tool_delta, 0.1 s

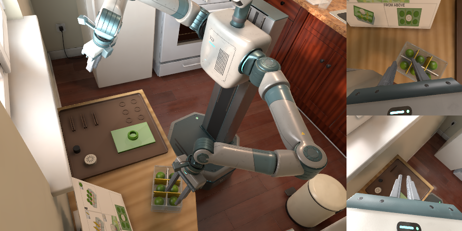R -254 677 813, -37 90 22, 50 -1 86, 17. L 105 951 412, -29 93 -21, -58 0 81, 53. Base. Camera 1041, 8 75 65, 99 -11 0

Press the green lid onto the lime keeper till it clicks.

R500500500 L500542486497501508504 B500500500
